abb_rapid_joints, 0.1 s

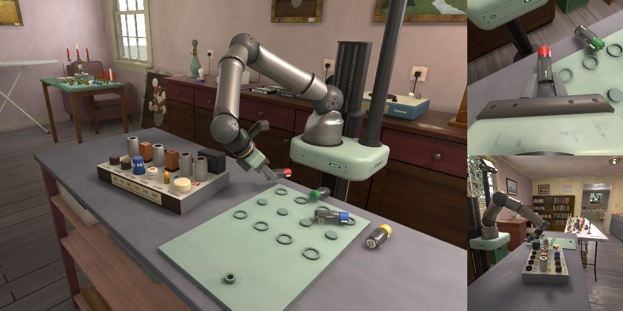R joints 39 58 55 101 -21 82 49, 425 38 56, -65 23 -72, 38 93 -4, 29. Torso joints 476. Base. Camera 1120 555 460, -67 -65 -37, -70 71 2
MoveAbsJ [39.4,58.1,54.9,100.7,-21.2,82.0,49.3], vmax, fine, tool0;
g_MoveTo 29.2;
Set_torso [476.4];
Set_base [0.0,0.0,0.0];

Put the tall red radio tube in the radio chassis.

MoveAbsJ [40.5,51.0,54.3,99.9,-23.7,84.7,53.3], vmax, fine, tool0;
g_MoveTo 0.1;
Set_base [0.0,0.1,0.0];
